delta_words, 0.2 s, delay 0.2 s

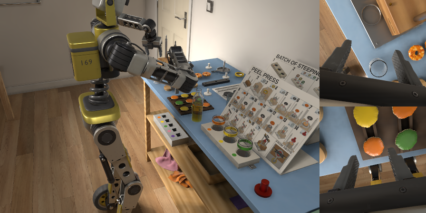R 82 649 1338, 0 100 0, 34 0 -94, 52. L -33 546 1625, 13 91 39, 95 0 -30, 72. Base. Camera 716, 0 49 87, 100 0 0

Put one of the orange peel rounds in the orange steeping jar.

R right 2 down 33 near 3 L right 0 B500500500
